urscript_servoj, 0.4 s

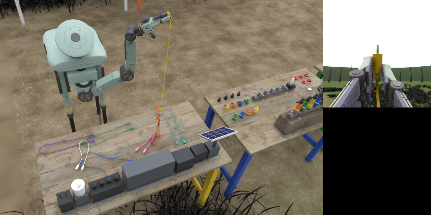R joints -72 116 14 65 -12 -57 -15, 520 470 1691, 45 72 53, 85 -53 0, 14. Torso joints 599. Base. Camera 1785 -180 2399, -62 33 -71, 40 91 7
servoj([-1.2549, 2.0331, 0.2411, 1.1384, -0.2092, -0.9940, -0.2594])
rq_move(226)
set_torso([0.599])
set_base([0.000, 0.000, 0.0000])

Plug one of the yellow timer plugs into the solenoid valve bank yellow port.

servoj([-1.1991, 2.0729, 0.2362, 0.9891, -0.1046, -0.6464, -0.2878])
rq_move(255)
